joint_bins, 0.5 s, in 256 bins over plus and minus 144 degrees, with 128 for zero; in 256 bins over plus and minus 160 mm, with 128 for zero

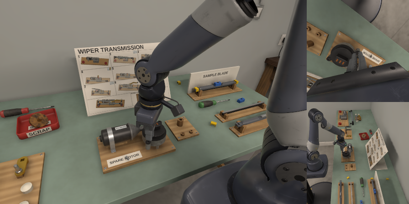R joints -34 24 112 0 44 -15, 337 189 964, 0 0 -100, -75 66 0, 8. Torso joints 550. Base. Camera -22 348 1359, 75 -35 -56, -40 -92 4

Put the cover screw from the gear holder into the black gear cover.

128 129 128 128 127 128 1 128 128 128 128
